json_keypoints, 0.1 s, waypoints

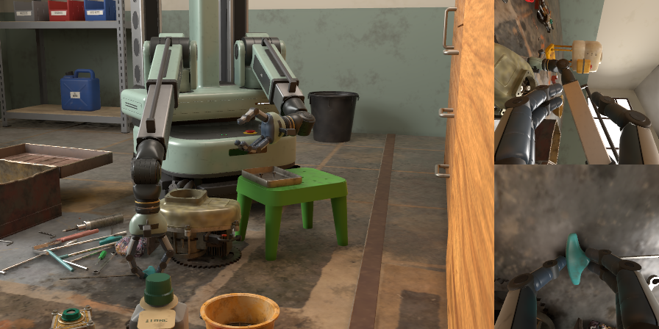R 638 -461 18, 7 -3 -100, -30 -95 0, 29, tips 0 -24 146, 12 21 147, -12 24 147. L 547 -157 326, 26 -97 0, -1 0 100, 42, tips 0 30 145, 12 -29 147, -12 -29 147. Camera 1989 -900 585, -87 45 -21, 46 89 0
{"right": {"points": [629.5, -457.8, 137.7, 645.5, -437.5, 18.0, 630.8, -484.4, 18.2], "thumb": [0.0, -24.0, 145.5], "index": [11.5, 20.8, 146.6], "middle": [-11.5, 23.8, 146.9]}, "left": {"points": [515.2, -40.9, 326.4, 546.3, -156.8, 357.3, 546.7, -156.6, 295.2], "thumb": [0.0, 30.1, 145.2], "index": [11.5, -29.1, 146.9], "middle": [-11.5, -29.1, 146.8]}}

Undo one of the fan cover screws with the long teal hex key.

{"right": {"points": [628.3, -456.8, 136.2, 645.0, -437.8, 16.7, 631.5, -482.1, 16.7], "thumb": [0.0, -24.0, 145.1], "index": [11.5, 19.6, 146.1], "middle": [-11.5, 16.7, 146.7]}, "left": {"points": [515.1, -40.7, 327.1, 546.5, -156.7, 356.8, 546.9, -156.1, 295.1], "thumb": [0.0, 30.6, 145.7], "index": [11.5, -28.6, 147.0], "middle": [-11.5, -28.8, 147.2]}}
